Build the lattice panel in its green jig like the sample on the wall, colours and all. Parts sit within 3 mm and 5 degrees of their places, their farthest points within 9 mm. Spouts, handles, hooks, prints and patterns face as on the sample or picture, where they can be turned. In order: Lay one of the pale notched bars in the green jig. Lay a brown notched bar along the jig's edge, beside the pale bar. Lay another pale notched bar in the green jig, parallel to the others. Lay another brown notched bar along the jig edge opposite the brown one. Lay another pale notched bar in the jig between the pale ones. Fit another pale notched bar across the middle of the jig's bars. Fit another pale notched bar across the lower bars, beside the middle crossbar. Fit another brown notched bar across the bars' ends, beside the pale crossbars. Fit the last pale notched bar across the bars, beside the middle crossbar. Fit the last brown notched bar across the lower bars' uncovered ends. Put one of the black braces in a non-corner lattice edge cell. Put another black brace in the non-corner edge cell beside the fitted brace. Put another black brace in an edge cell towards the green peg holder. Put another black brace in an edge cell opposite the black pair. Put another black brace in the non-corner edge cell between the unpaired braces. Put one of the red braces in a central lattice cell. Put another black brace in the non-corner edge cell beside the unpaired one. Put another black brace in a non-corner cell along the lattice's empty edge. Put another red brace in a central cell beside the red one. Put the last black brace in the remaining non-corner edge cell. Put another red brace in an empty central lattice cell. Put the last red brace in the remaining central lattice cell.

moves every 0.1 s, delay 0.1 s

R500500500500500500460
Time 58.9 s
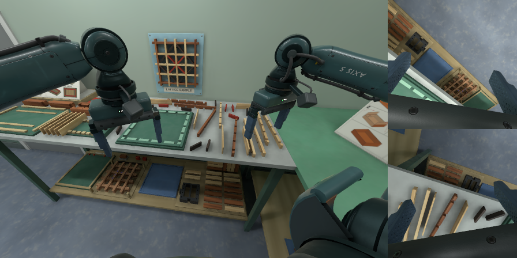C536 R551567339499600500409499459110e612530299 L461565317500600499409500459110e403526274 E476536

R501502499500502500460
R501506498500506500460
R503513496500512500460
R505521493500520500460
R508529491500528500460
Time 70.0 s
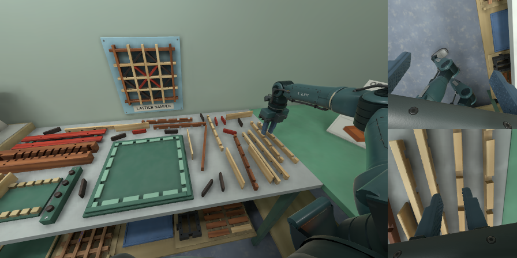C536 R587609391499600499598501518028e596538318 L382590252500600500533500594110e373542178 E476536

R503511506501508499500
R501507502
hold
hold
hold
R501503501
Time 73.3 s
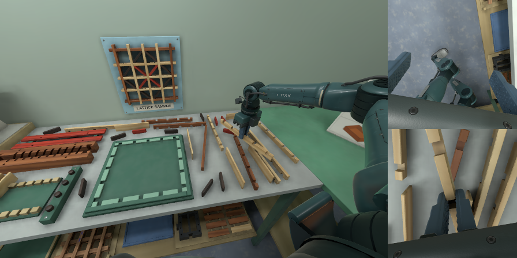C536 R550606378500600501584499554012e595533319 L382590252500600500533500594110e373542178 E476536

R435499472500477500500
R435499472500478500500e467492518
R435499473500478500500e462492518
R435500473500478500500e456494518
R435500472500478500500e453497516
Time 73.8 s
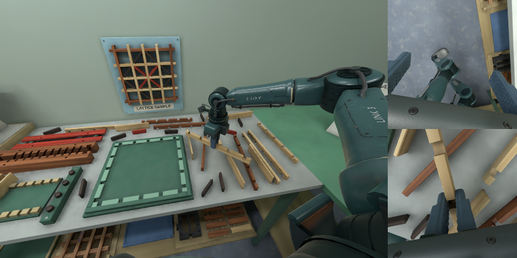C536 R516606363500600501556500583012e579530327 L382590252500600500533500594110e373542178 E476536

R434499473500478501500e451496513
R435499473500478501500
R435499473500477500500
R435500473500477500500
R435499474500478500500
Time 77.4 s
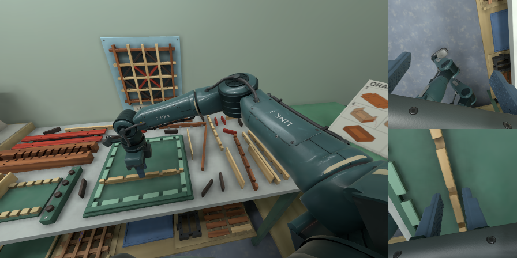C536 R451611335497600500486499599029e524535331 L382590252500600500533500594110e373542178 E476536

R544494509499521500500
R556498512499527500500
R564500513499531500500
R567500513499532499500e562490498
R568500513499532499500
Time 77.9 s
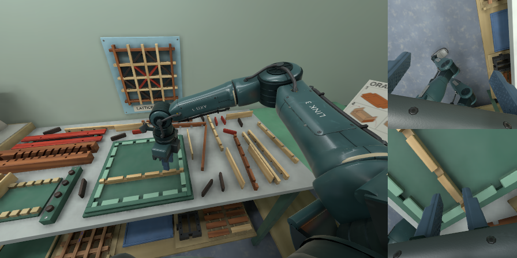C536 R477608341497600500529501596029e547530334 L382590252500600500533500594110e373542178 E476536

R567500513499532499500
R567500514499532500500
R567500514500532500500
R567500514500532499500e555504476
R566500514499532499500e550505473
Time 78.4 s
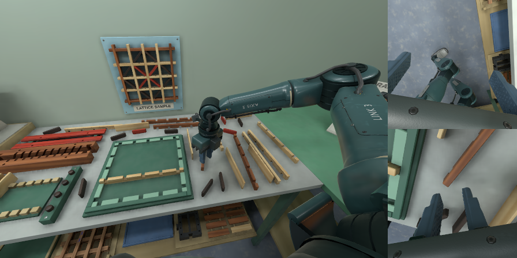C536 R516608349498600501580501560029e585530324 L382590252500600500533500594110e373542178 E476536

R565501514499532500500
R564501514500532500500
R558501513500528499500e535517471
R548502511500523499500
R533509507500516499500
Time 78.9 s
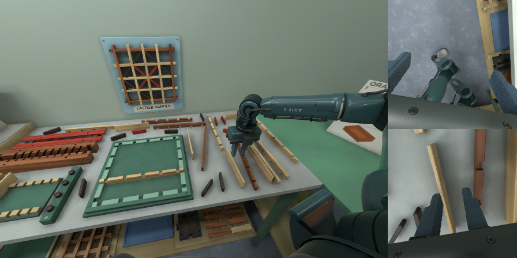C536 R547608356499600501599501511029e605536309 L382590252500600500533500594110e373542178 E476536

R519514504500509499500
R509515502500504499500
R503512501500501500500
R500507500
R499503500
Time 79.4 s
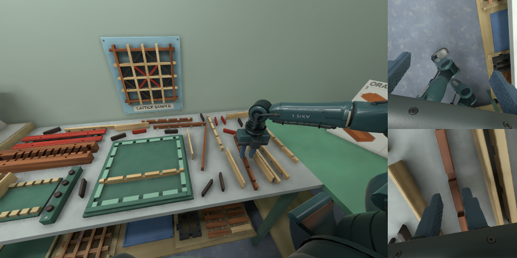C536 R553614357499600501600501503029e607538307 L382590252500600500533500594110e373542178 E476536

hold
hold
R501503501
R502508502
R503512503
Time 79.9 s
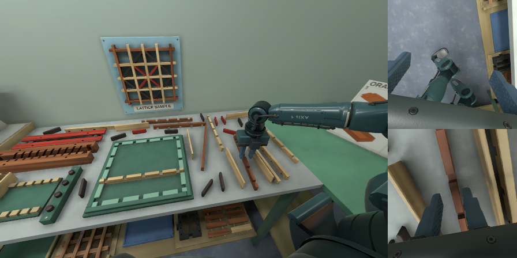C536 R553615357499600501600501503029e607538308 L382590252500600500533500594110e373542178 E476536

R503512503
R501509502
R500505501500500500472
R500502500
hold
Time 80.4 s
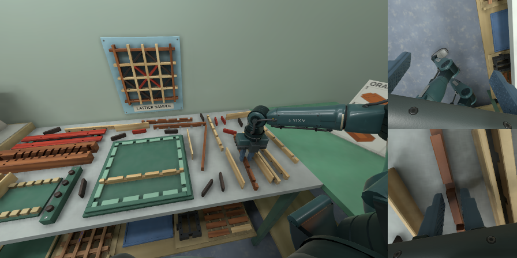C536 R554620358499600501600501503019e606539309 L382590252500600500533500594110e373542178 E476536

hold
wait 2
R500499500
R500495500
R500488500
R500477500
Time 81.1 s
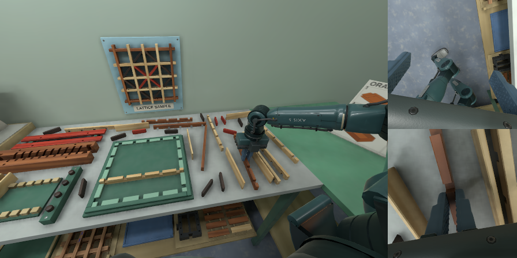C536 R554618358499600501600501503011e606539308 L382590252500600500533500594110e373542178 E476536

R499469500
R493469497500497500500
R485475494500492499500
R470485488500484499500e490491511
R457493483500478500500e482488518
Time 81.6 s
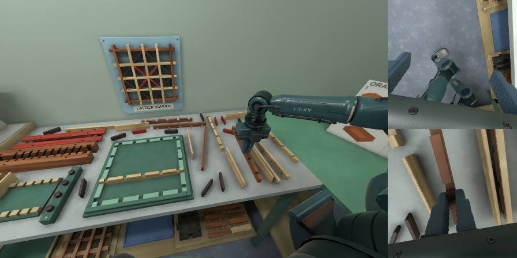C536 R547605355500600501599500514011e606537309 L382590252500600500533500594110e373542178 E476536

R445498478500472500500e473487525
R439499476500468500500e465487529
R435499474500466500500e458488531
R435499474500466500500e452489530
R435500474500466500500e447491528
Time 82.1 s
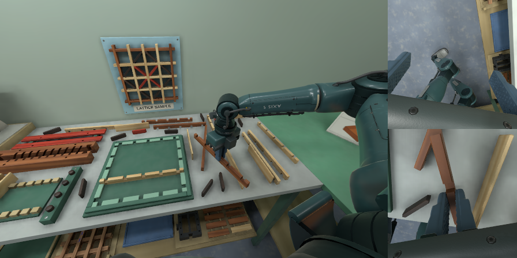C536 R516604343500600501576500565011e586530324 L382590252500600500533500594110e373542178 E476536

R435499475500466500500e443491524
R435499475500467500500
R435499476500467500500
R435499475499466501500
R436499476500467501500
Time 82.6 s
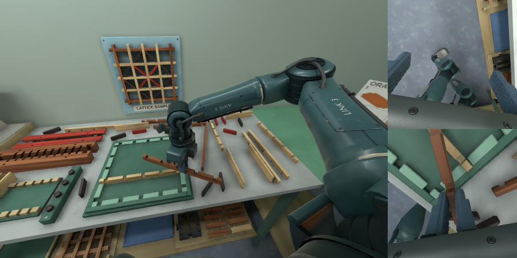C536 R481603330499600500525500597011e554528333 L382590252500600500533500594110e373542178 E476536

R441499478500470500500e442502500
R449500481500474500500e448501496
R464500487500482501500
R478500492501489501500
R490499497500495501500
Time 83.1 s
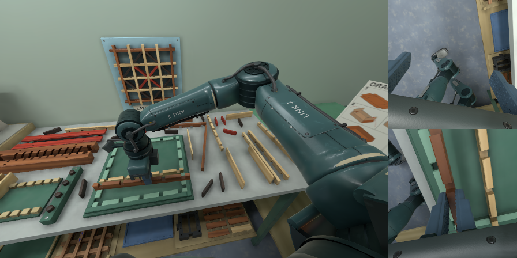C536 R459604321499600500486500599011e533529332 L382591252500600500533500594110e373542178 E476536

R497499499500498500500
R500500501
hold
hold
R499504499
R498509499
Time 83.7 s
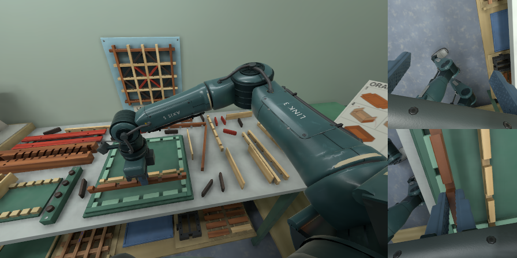C536 R457604320499600500483500599011e530530332 L382591252500600500533500594110e373542178 E476536

R498517499
R498523499499500500500
R499525499
R499521500500500501500
R500515500
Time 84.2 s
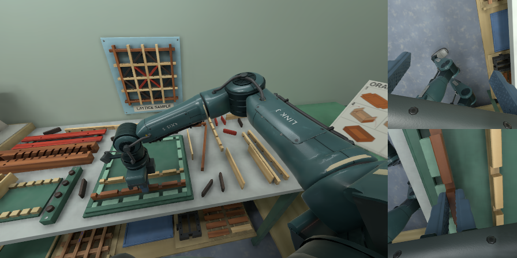C536 R457614320499600499483501599011e528535332 L382591252500600500533500594110e373542178 E476536

R501510500
R501507500
R502504500
hold
hold
R501502500500500500514
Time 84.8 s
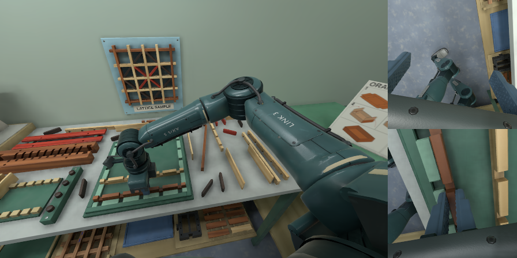C536 R457617320498600500483500599011e528537332 L382591252500600500533500594110e373542178 E476536

R500500500
hold
R499497500
R500494500
R501488501
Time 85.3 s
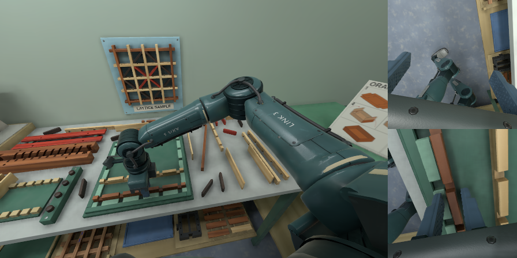C536 R456617320498600500483500599025e528537332 L382591252500600500533500594110e373542178 E476536

R505482503500502500500
R511479505500504500503
R523483511500507500500
R537491518500511500500
R551497525500516500500e551494504
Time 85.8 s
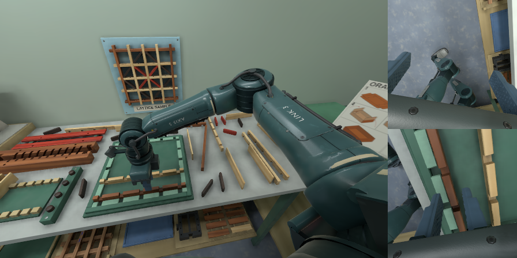C536 R461609322498600500488500599028e534532333 L382591252500600500533500594110e373542178 E476536

R559500529499519500500e558493500
R563500531499520500500e563498496
R563500531499520500500e563500491
R563500531500519500500
R563501531500519499500
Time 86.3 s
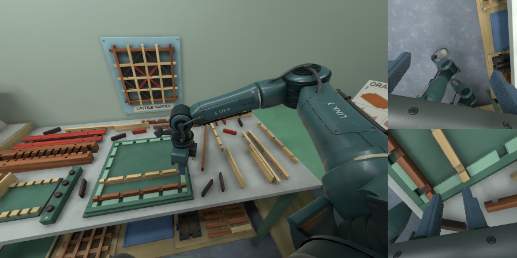C536 R491608337498600500521501598028e564530332 L382590252500600500533500594110e373542178 E476536

R563500531500520499500
R563500531500520499500
R563500532500520500500
R563500533500520500500e535505477
R563500533500520499500e530505478
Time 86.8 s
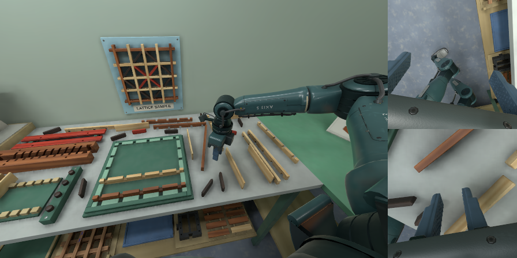C536 R524608354498600500554501584028e591534321 L382590252500600500533500594110e373542178 E476536

R562500532500519499500e524506481
R563501532500519499500e519505483
R563500533500520499500
R563500533501520499500
R563500533501520500500
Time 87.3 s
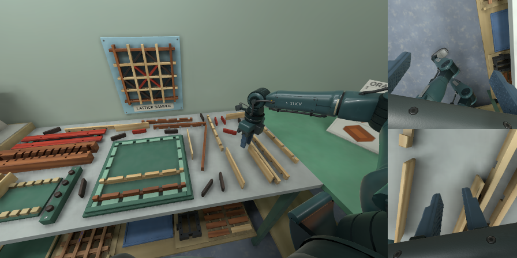C536 R558608370499600500580501560028e603536312 L382590252500600500533500594110e373542178 E476536

R564500533500520500500
R562500532500519499500
R556501529500517499500
R547502526501515499500e484499516
R533507519501510499500e485502514
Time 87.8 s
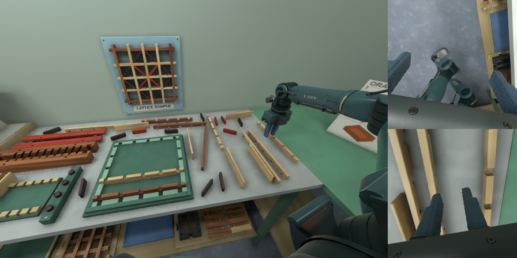C536 R590608386499600500596501530028e602538313 L382590252500600500533500594110e373542178 E476536

R520513512501506499500
R509516505500503499500
R502513503
R499507501
hold
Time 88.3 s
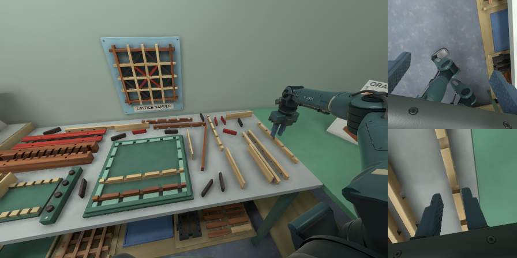C536 R600614391500600501598500519028e596541318 L382591252500600500533500594110e373542178 E476536

hold
R500500500
R500501500
R501505500
R503511501
R504515502500499500500
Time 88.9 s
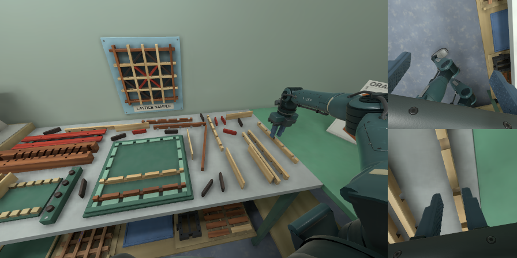C536 R600615392500600501598499519028e596542318 L382591252500600500533500594110e373542178 E476536

R503517501
R502513501
R501507501500500500472
R500502500
hold
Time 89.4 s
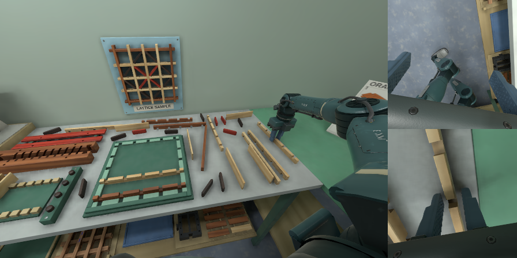C536 R602622392500600501598499520022e594545320 L382590252500600500533500594110e373542178 E476536

hold
R500499500
R500495500
R500488500
R500475500
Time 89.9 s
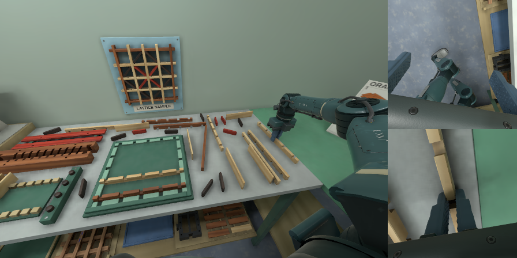C536 R602621392500600501598499520012e594544319 L382590252500600500533500594110e373542178 E476536

R500464500
R500458499
R499459497
R495469488
R491480478
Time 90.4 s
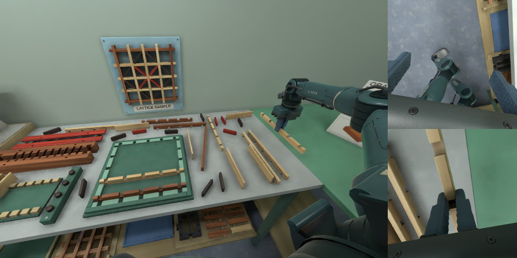C536 R602604392500600501598500520012e598538317 L382591252500600500533500594110e373542178 E476536

R487491466
R484497460500500501500
R486500466
R490500477
R495500490
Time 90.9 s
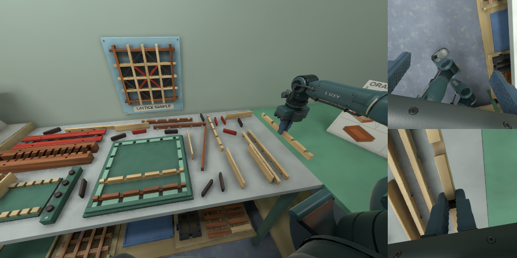C536 R595599375500600502598500519012e612540301 L382590252500600500533500594110e373542178 E476536

hold
hold
hold
B502503503
B507508508
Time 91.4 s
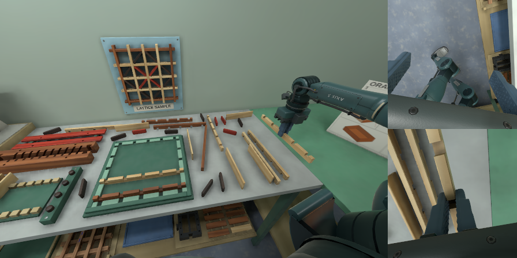C536 R594599374500600501598500519012e613540300 L382590252500600500533500594110e373542178 E476536

B513515514
R498499500 B519521519
B523527523
B527531527
B529534530
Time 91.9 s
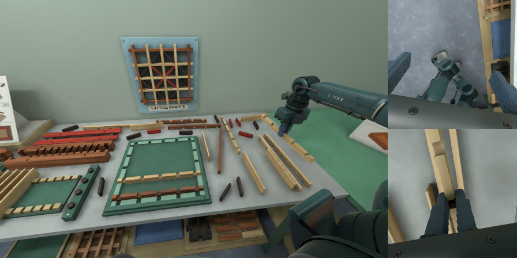C536 R594599374500600501598500519012e612540300 L382590252500600500533500594110e373542178 E476536

B531537532
B532538533
B533538534
B532537533
B530535531
